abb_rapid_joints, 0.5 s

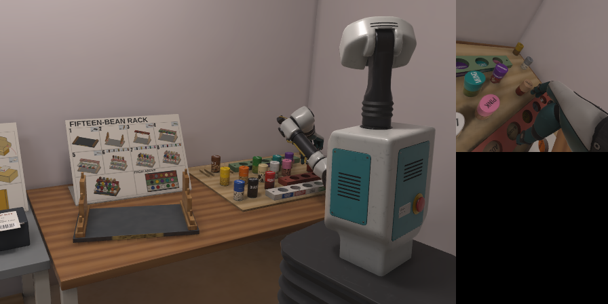R joints 53 22 67 -23 -94 54, 584 -524 105, 2 -11 -99, 27 -96 11, 91, tips 15 -6 124, 24 100 126, 6 100 125, -10 40 66, -21 39 60. Torso joints 290. Base. Camera -457 870 612, 71 -65 -28, -66 -75 4
MoveAbsJ [52.8,21.9,67.1,-22.8,-93.8,54.0], vmax, fine, tool0;
g_MoveTo 90.6;
Set_thumb [14.9,-5.9,124.4];
Set_index [23.9,99.6,125.6];
Set_middle [6.4,99.8,125.3];
Set_ring [-9.8,40.4,65.8];
Set_little [-21.5,39.4,59.5];
Set_torso [289.7];
Set_base [0.0,0.0,0.0];

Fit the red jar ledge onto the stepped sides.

MoveAbsJ [54.2,24.4,60.1,-21.6,-98.2,73.9], vmax, fine, tool0;
g_MoveTo 90.5;
Set_thumb [14.9,-5.8,124.4];
Set_index [23.8,99.3,125.5];
Set_middle [6.4,100.0,125.2];
Set_ring [-9.8,40.3,65.9];
Set_little [-21.3,39.2,59.0];
